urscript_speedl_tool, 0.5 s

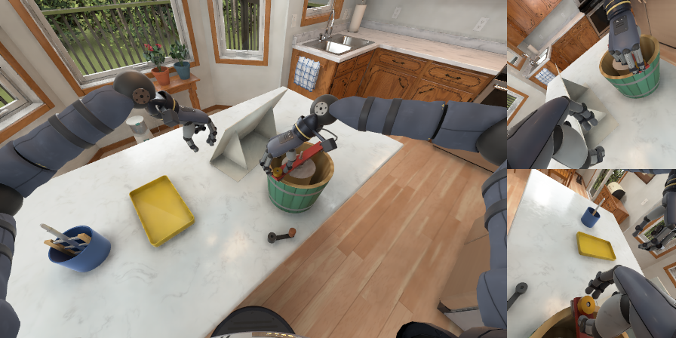R 77 442 394, 1 100 0, -100 1 -9, 35, tips 16 22 124, 24 72 125, 7 72 125, -10 41 62, -21 39 57. L -153 370 434, 0 100 0, -74 0 -67, 34, tips 15 -23 124, 23 -71 126, 6 -71 126, -10 -40 67, -22 -39 60. Base. Head -2 48. Camera 664, 0 74 67, 100 0 0

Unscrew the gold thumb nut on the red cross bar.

speedl(in_tool([0.001, 0.001, 0.000, 0.00, 0.00, 1.08]), a=5) # right
rq_move(160) # right
set_thumb([0.000, 0.000, 0.000]) # right
set_index([0.000, 0.000, 0.000]) # right
set_middle([0.000, 0.000, 0.000]) # right
set_ring([0.000, 0.000, 0.005]) # right
set_little([0.000, 0.000, 0.002]) # right
speedl(in_tool([0.000, 0.000, 0.000, 0.00, 0.00, 0.00]), a=5) # left
rq_move(164) # left
set_thumb([0.000, 0.000, 0.000]) # left
set_index([0.000, 0.000, 0.000]) # left
set_middle([0.000, 0.000, 0.000]) # left
set_ring([0.000, 0.000, 0.000]) # left
set_little([0.000, 0.000, 0.000]) # left
set_base([0.000, 0.000, 0.000])
set_head([0.00, 0.00])
